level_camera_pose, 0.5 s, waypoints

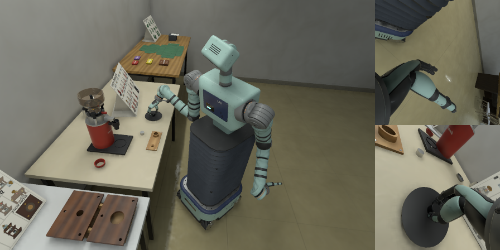R -214 889 1249, 0 100 -1, -86 0 -51, 18, tips 13 23 104, 18 54 105, 4 54 105. L 624 1051 767, 97 -7 22, 7 -82 -57, 81, tips 13 10 103, 18 -89 104, 3 -90 105. Base. Camera 1633, 3 62 79, 100 -5 0
R446722562500600499414500449018t500500500i500500500m500500500 L656763442597493522507418443081t500500500i500500500m500500500 B500500500

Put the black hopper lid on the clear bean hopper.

R444711560500600500413500450003t503526490i499484494m500491496 L656763442597494522507419442081
